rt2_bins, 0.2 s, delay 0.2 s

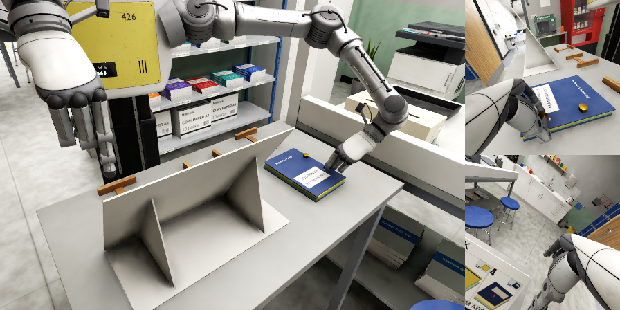R 585 -89 346, 0 0 -100, 98 18 0, 71, tips 9 -10 133, 17 107 136, 7 47 81, -11 43 72. L 432 551 40, -38 -14 -91, -34 94 0, 4, tips 17 -36 122, 19 -64 123, 7 -47 69, -11 -46 61. Base. Camera 971 -75 565, -74 38 -55, 43 90 4

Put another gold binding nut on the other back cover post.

0 128 128 128 128 128 128 78 128 128 128 128 128 128 128 128 128 128 128 128 128 128 129 130 124 133 255 128 128 128 128 128 128 128 128 128 128 128 128 128 128 128
